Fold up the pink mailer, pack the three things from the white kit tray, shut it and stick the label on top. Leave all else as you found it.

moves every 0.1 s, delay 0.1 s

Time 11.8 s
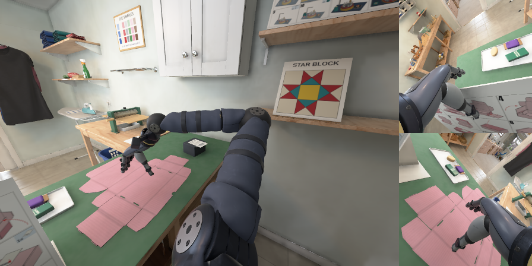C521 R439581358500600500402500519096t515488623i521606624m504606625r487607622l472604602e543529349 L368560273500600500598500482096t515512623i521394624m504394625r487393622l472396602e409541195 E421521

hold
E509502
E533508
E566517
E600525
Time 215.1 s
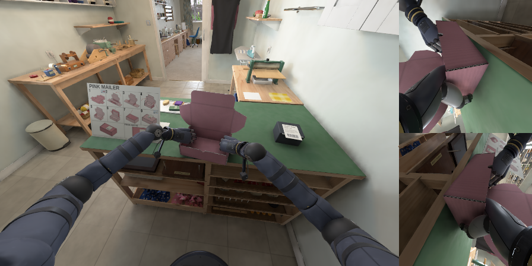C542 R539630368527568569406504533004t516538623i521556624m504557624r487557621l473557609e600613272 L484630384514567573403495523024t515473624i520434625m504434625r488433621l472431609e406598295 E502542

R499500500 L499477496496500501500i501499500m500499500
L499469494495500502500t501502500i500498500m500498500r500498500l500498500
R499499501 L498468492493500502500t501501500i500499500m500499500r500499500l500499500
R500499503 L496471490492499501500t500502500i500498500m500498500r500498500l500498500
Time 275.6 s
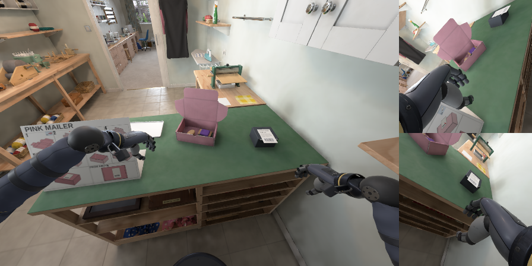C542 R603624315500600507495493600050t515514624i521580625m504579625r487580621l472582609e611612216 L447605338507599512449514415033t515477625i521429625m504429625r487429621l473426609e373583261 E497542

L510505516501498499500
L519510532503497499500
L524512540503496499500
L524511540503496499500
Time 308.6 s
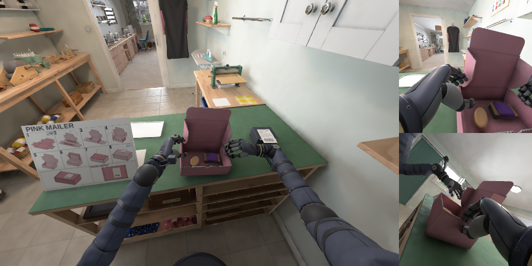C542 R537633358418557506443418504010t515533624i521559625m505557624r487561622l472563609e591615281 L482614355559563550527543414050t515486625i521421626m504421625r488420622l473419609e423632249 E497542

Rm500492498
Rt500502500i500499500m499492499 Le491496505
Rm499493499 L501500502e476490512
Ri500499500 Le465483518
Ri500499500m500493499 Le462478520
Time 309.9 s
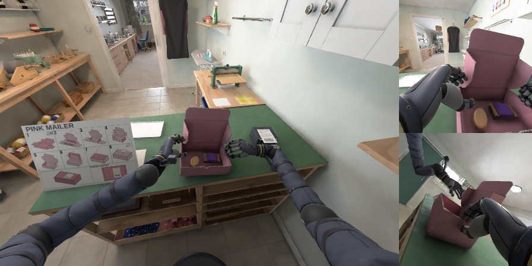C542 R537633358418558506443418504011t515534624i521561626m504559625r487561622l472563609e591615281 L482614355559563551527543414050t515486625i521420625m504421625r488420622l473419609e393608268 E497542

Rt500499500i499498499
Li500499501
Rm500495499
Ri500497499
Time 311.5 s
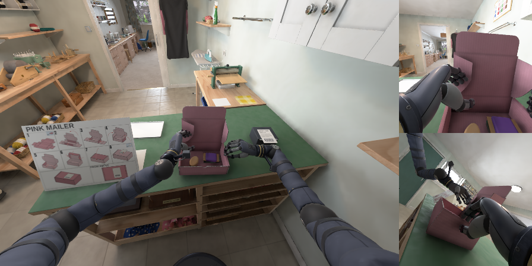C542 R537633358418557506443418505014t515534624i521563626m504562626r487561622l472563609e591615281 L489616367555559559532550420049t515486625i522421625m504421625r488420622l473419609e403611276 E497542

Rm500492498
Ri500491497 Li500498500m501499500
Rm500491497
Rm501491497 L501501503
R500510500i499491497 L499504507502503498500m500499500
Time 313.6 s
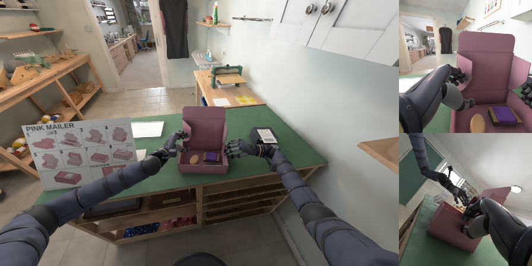C542 R537633358418557506443418504012t515534624i520561626m504561625r487561622l472563609e591615282 L484618363563565542516542411051t515486625i521421625m504419626r487420622l473419609e389596277 E497542

L480492484488505509500
Ri500486495 L477489487489504508500
L475486488491503507500m500501499
L474484489493502506500
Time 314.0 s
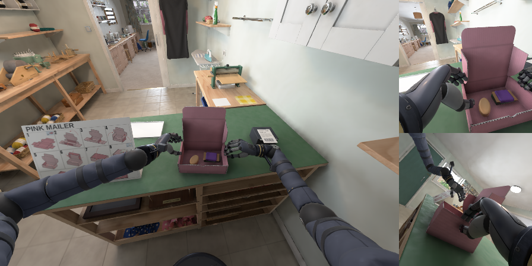C542 R537633358418557506443418504012t515534624i521561625m504560625r487561622l472563609e591615282 L474614356557578527507529404051t515486625i521421625m504420626r488420621l473419609e379580276 E497542

L482488493495501504500e487476492
Le495487498
hold
hold
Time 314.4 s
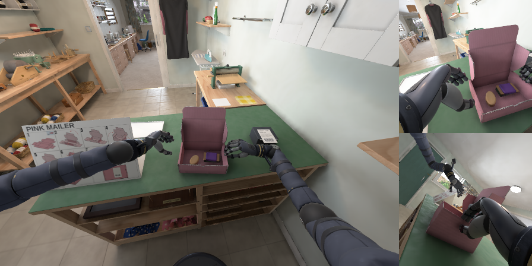C542 R537633359418557506443418504012t515534624i521560625m504560625r487561622l472563609e591615282 L468610352554581522504524403050t515486625i521421625m504421625r488420621l473419609e376574274 E497542

R501513499 L501501502
hold
hold
Le502512497
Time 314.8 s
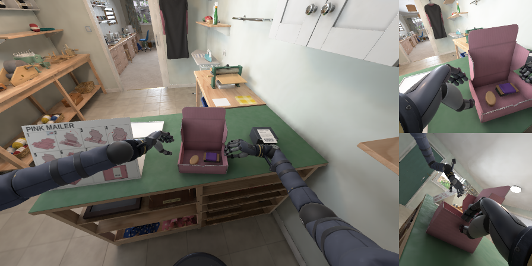C542 R537633358418557506443418504012t515534624i521560625m504560625r487561622l472563609e591615282 L468610353554581522504524403050t515486625i521421625m504421625r488420621l473419609e376574274 E497542

Le504524493
Le506529492
Rm500489496 Le507527493
Le508527493
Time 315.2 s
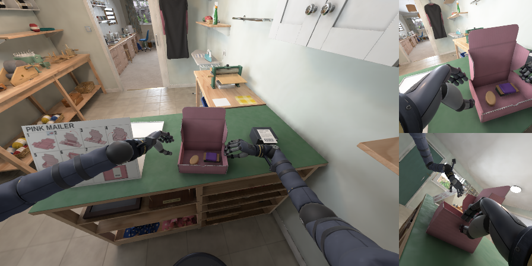C542 R537633358418557506443418504012t515534624i521560625m504560625r487561622l472563609e591615282 L468610353554581522504523403050t515486625i521421625m504421625r488420621l473419609e377581271 E497542

Le511528493
Le513530492
Le515530492
Rm502490496 Le517531492
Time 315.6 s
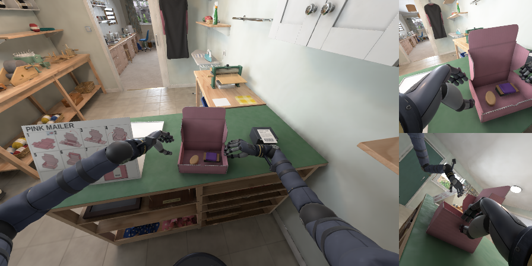C542 R537633358418557506443418504012t515534624i521560625m503560625r487561622l472563609e591615282 L468610352554581522504523403050t515486625i521421625m504421625r488420621l473419609e381593268 E497542

Le520532492
Ri500486496 L502501502e523532492
Le522527494
L501501502
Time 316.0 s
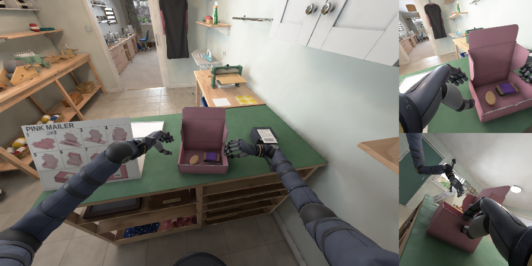C542 R537633358418557506443418504012t515534624i522561626m505560625r487561622l472563609e591615282 L468610352554581522504523403050t515486625i521421625m504421625r488420621l473419609e392609264 E497542

hold
hold
R501508499i498486494 L500483511500501505500t500497499i500501500r500501500l500501500
R501503498 L500465520500501510500t501492499i500504500m500502500r500503500l500502500
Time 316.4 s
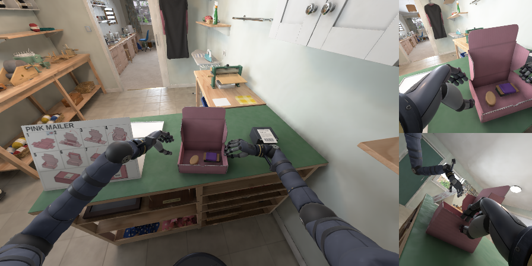C542 R537633359418557506443418505012t515534624i522560626m505560625r487561622l472563609e591615282 L468610353553582522504523403050t515486625i521421625m504421625r488420621l473419609e393608267 E497542

R502501499 L505456521500501512500t500497500i500501500m500501500
R503501499i499490496m499494498 L511458516500500513500t501490499i500505500m500503500r500504500l500503500
R504500499i499492497 L517457513501499514500t500500501i500501500m501500500
R504500499499499499500i499494498m499497499 L522458513501499514500t500492499i500505500m500502500r500503500l500503500
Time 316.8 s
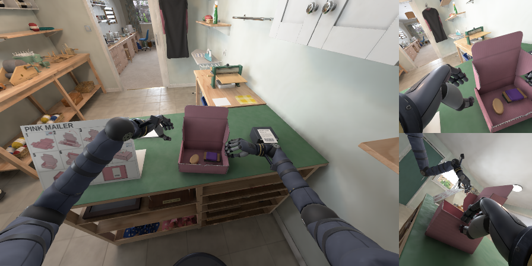C542 R537631358419558505442419505007t515532624i521554623m504555623r487561622l472563609e592615280 L469592360538590522499524403040t516478624i521424625m504423625r488423622l473421609e399597285 E497542

R504501499i500497499m500499500 L527464515501498514500t499503500i500501500m500503500
Ri500499500m500501500 L531470518501497513500t500498500i500502500m500501500
Rt501502500i500501500m500502500 L535474519501497512500t500504500m500503500
R501503500t500501500i500501500m500502500 L537475521501497512500r500501500l500501500
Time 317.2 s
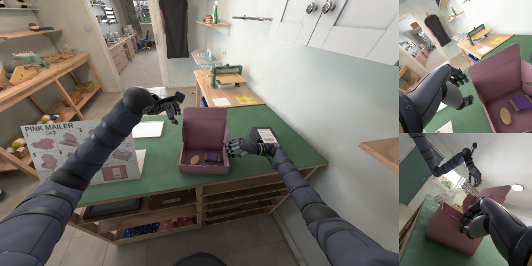C542 R537631357419559504441419505006t515533624i521553623m504555624r487561622l472563609e592615281 L478579366521595524497525403037t515477624i521427625m504425625r488426622l473423609e410587299 E497542

R501503500i500502501m500503501 L540479522501497511500t500498500i500502500m500501500
R501503500i500502501 L541483523501497509500t500500501i500501500m500502500r500501500l500502500
R500504500i500502501m500503501 L541489523501498507500t500497500i500501500m500501500
R499505500i501502501 L540494522501499504500t500499500i500501500m500502500r500503500l500503500
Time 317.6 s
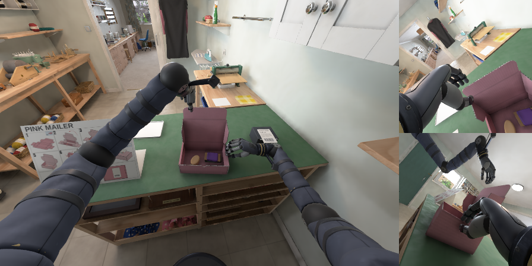C542 R538632357419559504441419505009t515534624i521557625m504558624r487561622l472563609e592615281 L494570375504597525498525403035t515477624i521428625m504426625r488426622l473424609e430573311 E497542

R498508500i501502500 L540504518t500496499i500502500m500500501
R497511500 L538512514t500491498i500505499m500502500e529490502
R497511499 L524511508t500499500i500501500m500501500e516493501
Rm500498500 Lt500495499i500503499m500502499e504499500
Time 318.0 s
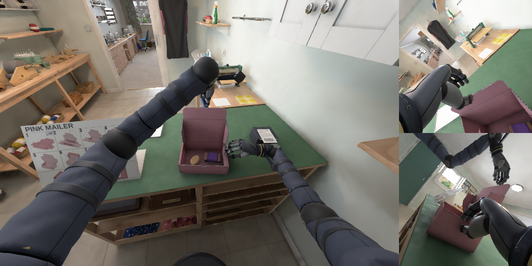C542 R537633358419558504442418505014t515534624i522562625m504563625r487562622l472563609e591615282 L512570383500597525498525403027t515472623i521431625m504428625r488429622l473427609e447565314 E497542

L499502502t500506501i500498501m500501500
Ri499496500m500496500
Ri499495500m500495500r500498499
hold
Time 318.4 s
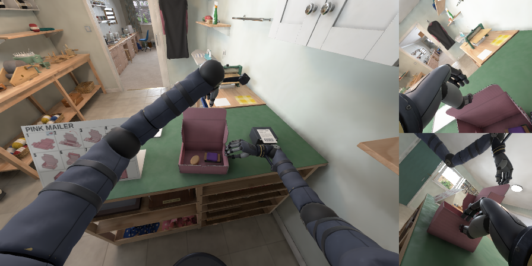C542 R538633358419558505442418505014t515534624i521563626m504563626r487562622l472563609e591615282 L513571384501597526498526403030t515475624i521430625m504430625r488429622l473427609e448566314 E497542

Ri500494499m501494499 L499502502500500500500
R496509500r501498500
Ri500494498m501494498
Ri500494498m500494498 L499501502
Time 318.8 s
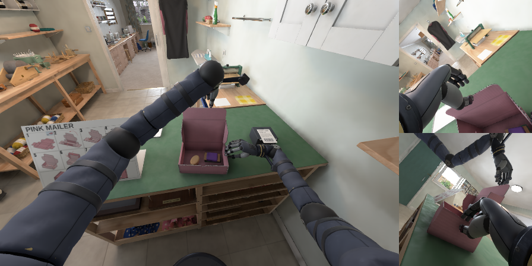C542 R538633358418558505443418505014t515534624i521562626m504563626r487561621l472563609e591615282 L513571384501597526498526403032t515477624i521430626m504430625r488429622l473427609e447566314 E497542

Rm500494498
Ri499494498m500494498
Rm500493498 L500509501t500499500i500502500r500502500l500502500
Ri499494498 L501523498t500491499i500506499m500502500
Rr499499500 L501530497500501500500t500496500i500505500m500505500r500504500l500505500
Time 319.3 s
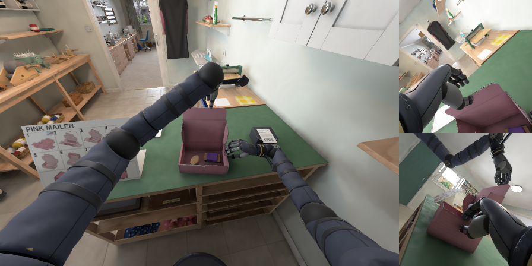C542 R537633358418558505443418505012t515534624i521561625m504561625r488560622l472563609e591615282 L513575383501597526498526403029t515475624i521432625m504430625r488431622l473429609e446569313 E497542

Ri500494499r499500500 L501526498t500497500
L501517499t500499501i500503500m500505500r500505500l500505500
Ri500494499 L501510500t500498501m500504500
L500505502t500497500i500505500m500505500r500505500l500505500
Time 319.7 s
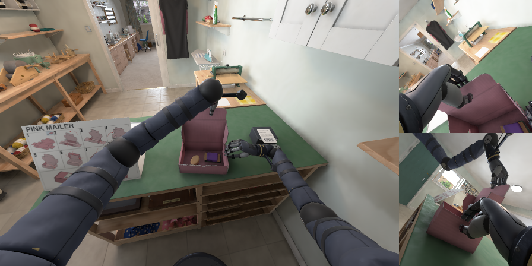C542 R537633358418558505443418505012t515534624i521561626m504561625r487560621l472563609e591615282 L514583382501597526497526404021t515472624i521436625m504435625r488435622l473433609e445573312 E497542

Rm500493498 L499504502t500496500m500504500r500504500
Ri500493498 L499503502t500495500i500504500m500505500r500505500l500505500
Li500504500m500504500r500504500l500504500
L500502502t500496500i500505500m500505500r500505500l500505500
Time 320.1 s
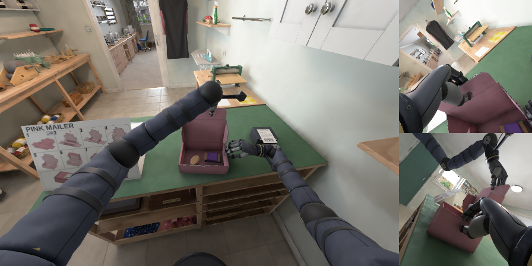C542 R537633358418558505443418505012t515534624i521561626m504561625r487560621l472563609e591615282 L514584382501597526497526404011t515467624i521441625m504441625r488440622l472439609e445574312 E497542

Rm500493498r501501500 Lt500495500i500505500m500505500r500505500l500505500
L500502502t499495500i500506500m500505500r500505500l500505500
Lt499495500i500505500m500505500r500505500l500505500
Lt500492497i499504498m500501499r500505500l501501500
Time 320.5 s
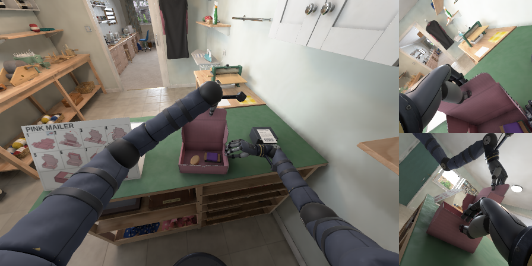C542 R537633358418558505443418505012t515534624i521560626m503561625r488561621l472563609e591615282 L514584382501597526497526404002t515463625i521447626m504447625r488446622l472444610e445574312 E497542

Lt503477490i499510495m500504497l501502499
Rm501492498r499500500 Lt505464481i498516491m501507495r500505498l501503499
Lt505464480i499517491m501509495r501507497
Lt505464480i497518491m501510495r501508496
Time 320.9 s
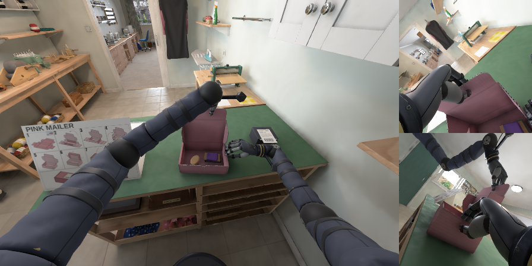C542 R537633358418558505443418505012t515534624i521560625m504561625r488561622l472563609e591615282 L514584382501597526496526403000t516461624i524449625m504448624r487448623l472445609e445575312 E497542

Lm500509496
Ri499493498 Ll501504499
hold
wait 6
Rm501493497 L499502492507499500500e490507498
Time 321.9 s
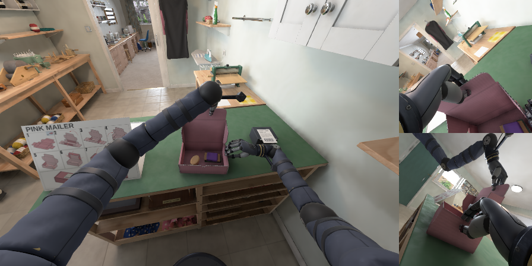C542 R537633358418558505443418505012t515534624i521560625m504560626r487561622l472563609e591615282 L514584382501597526496526403000t515461624i521449625m504448625r487448622l472445610e445575312 E497542

L499503482515499499500e482514496
L499505478518499499500
L499507480518499499500t505465481r502508496l501504499
Ri500494498 L499508484517499499500
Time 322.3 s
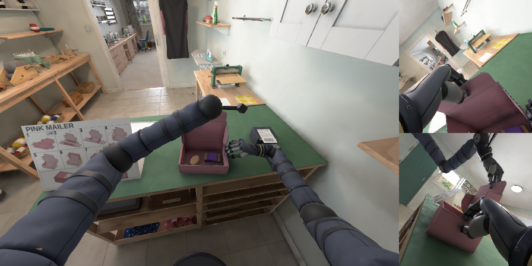C542 R537633358418558505443418505012t515534624i521560625m505560625r487561622l472563609e591615282 L514584375502589545496545411000t515460624i521448625m504448625r487448622l472445610e437581310 E497542

L499510487517499499500
L500512490517499499500
Rm500493498 L500515492517499499500e492515492
Ri500494498 L500517495517499499500e493515492
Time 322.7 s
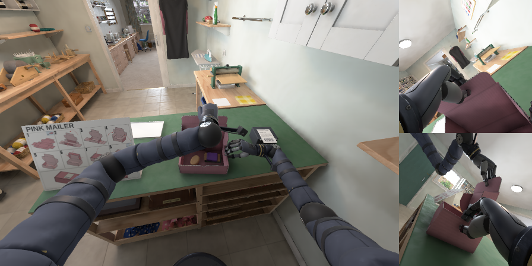C542 R537633358418558505443418505012t515534624i521560625m505560625r487561622l472563609e591615282 L513585370502577564496564424000t515460624i521448625m504448625r488448622l471445610e434586308 E497542

L500521498517499499500e495517491
Rm500493498 L500525501517498499500e497518491
L500528504516499499500t505465480i499519490r501506497
L500526506511499499500
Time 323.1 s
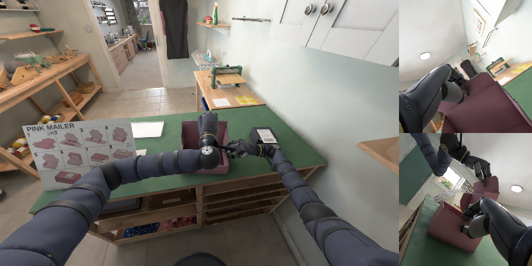C541 R537633359419558505442418505011t515534624i521560625m504560625r487561622l472563609e591615283 L513588368503556583497583444000t515459623i521448625m504448625r488448622l472446610e431592305 E497542

Rm500493498 L500521505505499499500t504473487i499515493m501507496r500504498
Ri500494499 L500516503500500499500t501490496i500505498m500503499r500501500l500499500
L499516501497500500500t500501500i501499500m500499500r500499500l499497501
Ri500494499 L499515500495500500500t501502500i502498500m500499500r500498500l499495501
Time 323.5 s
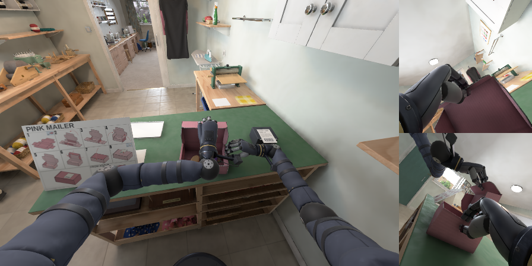C542 R537633358418558505442418505012t515534624i521560625m504560625r487561622l472563609e591615282 L513593368503545589498589455000t515460624i518447625m504446625r487447622l473449609e431595303 E497542

L499514500495499500500t500501500i501501500m500501500r501500500l499497500
L499512500495499500500t500501499i501501499m500501499r501500499l500497500
L499512499495500500500t500504499i500498499m500498498r500495500l500494500
L499512499495500500500t500511500i500490499m500490499r500489499l500489500
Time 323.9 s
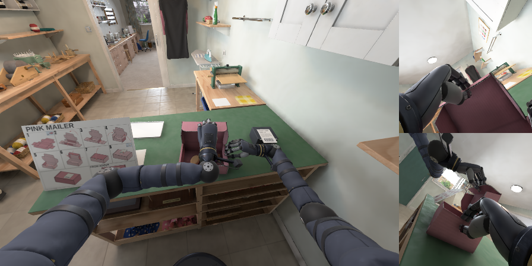C542 R537633358418558505443418505012t515534624i521560626m504561625r487561622l472563609e591615282 L513596366503548587498587452008t515464624i521442626m503441627r488444623l472445609e431597302 E497542

L499511499494500500500t500507500i500494499m501496498l501493500
Ri499494498 L500510498494499500500t500511501i501488499m501490499r500486499l501490500
L500510496494499501500t500504501m501495499r500492499l500492500
L500511494493500501500t500505501i500491499m501494499l500491500
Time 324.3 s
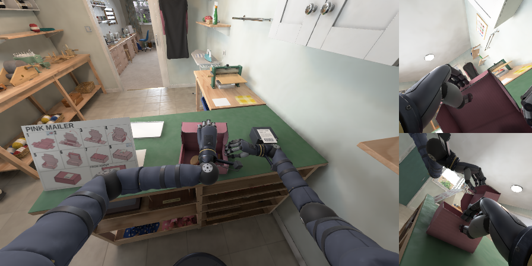C542 R537633358418558505443418505012t515534624i521560626m504561625r487561622l472563609e591615282 L513598363503553585499585447027t515473624i521432625m504430625r488432622l473435609e430598301 E497542

L500513491492500500500t500504500i500494499m501497499r500498500l500493500e499502498
L500517484491500500500i500497500l500496500e499505496
L500521477491500501500m500502500e499510493
L500526476490500501500i500504501m500505500r500502500e499513491
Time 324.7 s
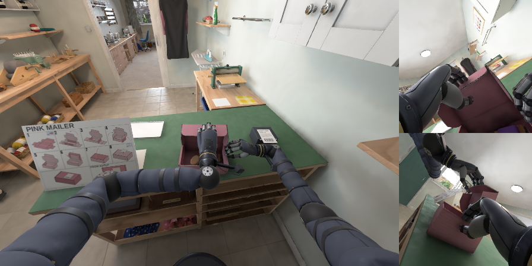C542 R537633358418558505442418505012t515534624i521560625m504561625r487561622l472563609e591615282 L513602358503560580499580440043t515479624i521421624m505420624r488424621l473425609e430599300 E497542

L500529479491500501500i500505501m500508500e500513491
L499531483492500501500i500506501m500510500e499513490
L499532487494500501500i500506500m500508500e499513490
L499531490i499507500m500502501e499512490
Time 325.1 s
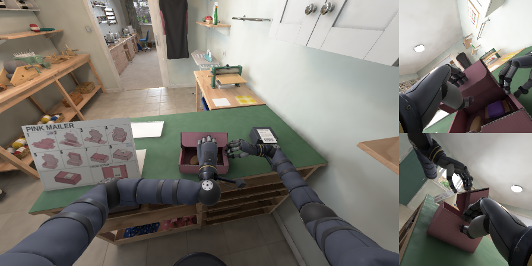C542 R537633358418558505443418505012t515534624i521560625m504561625r487561621l472563609e591615282 L513611347503568573498573432040t515480624i521423625m505426624r488426621l473425609e430604296 E497542

L500526493498500500500i500503500m500499501e500510491
L500515496i500499500e500505495
L500507499
Rm501492497
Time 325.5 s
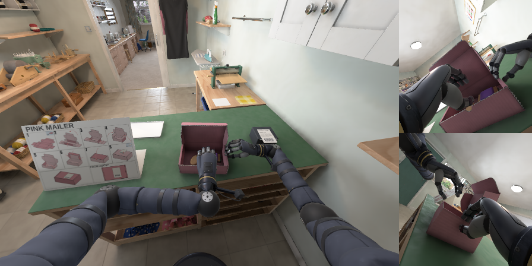C542 R537633358418558505443418505012t515534624i521560625m504561625r487561621l472563609e591615282 L512621343503570571498571430037t515480624i521428625m504427625r488426621l473425609e429608293 E497542

hold
R499509500 L500498502499500500500
R499504500 L500484502498499500500
R499498498 L501470503497499500500
